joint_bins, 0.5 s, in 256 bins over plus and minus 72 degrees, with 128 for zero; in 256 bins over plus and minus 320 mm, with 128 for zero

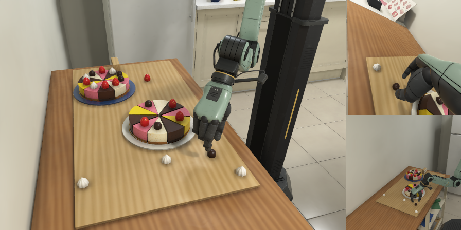R joints -52 17 101 -7 -81 11, 449 471 64, 0 0 -100, 76 65 0, 24, tips 19 26 149, 20 86 150, 8 52 89, -14 49 79. Torso joints 692. Base. Camera 753 1066 579, -25 -80 -55, -96 29 1

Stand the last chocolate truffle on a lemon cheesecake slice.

128 126 121 128 137 129 24 128 132 128 128 125 128 128 128 128 128 128 128 128 128 128 128
